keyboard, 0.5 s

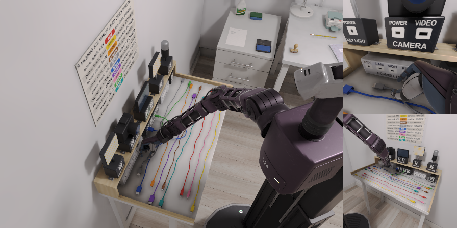R -127 1225 721, -26 77 -58, -92 -1 39, 11, tips 13 22 105, 13 56 105, 5 37 62, -8 34 56, -18 33 50. Base. Camera 2048, 0 78 62, 100 0 0

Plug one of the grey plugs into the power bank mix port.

> a20 f24 s44 q8 j1
